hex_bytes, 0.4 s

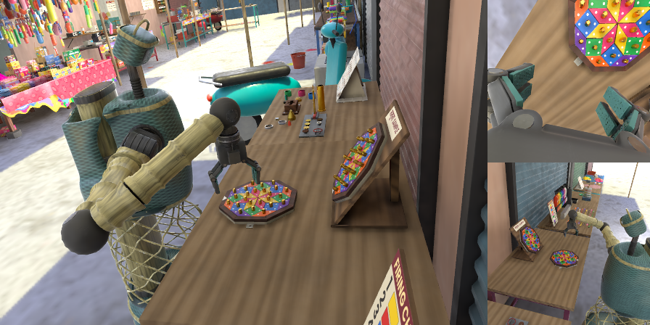R -103 533 1018, -2 100 1, 97 2 24, 112. Base. Camera 707, -6 41 91, 99 15 0

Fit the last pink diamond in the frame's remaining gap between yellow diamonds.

7867A17CB800800800000800800800
